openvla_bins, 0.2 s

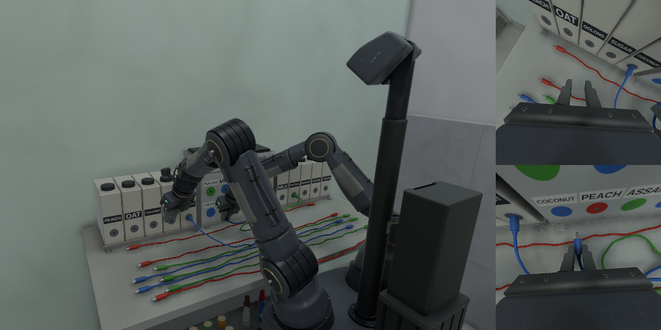R -91 212 1293, -28 71 65, 86 -12 50, 14. L -272 181 1112, -43 74 52, 59 -21 78, 24. Base. Camera 632, 3 -96 -27

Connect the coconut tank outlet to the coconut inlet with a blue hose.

116 130 122 128 128 128 0 118 131 106 126 105 122 56 128 128 128
